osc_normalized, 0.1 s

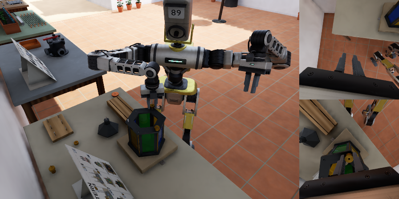R 346 -82 227, -1 0 -100, -34 94 0, 24. L 347 340 388, 39 0 -92, -65 -71 -27, 20. Base. Camera 1101 81 873, -77 -18 -62, -22 98 -1

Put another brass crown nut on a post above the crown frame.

[0.000, 0.000, -0.017, 0.000, 0.000, 0.000, 1.00, 0.000, 0.000, 0.000, 0.000, 0.000, 0.000, 0.63, 0.000, 0.000, 0.000]
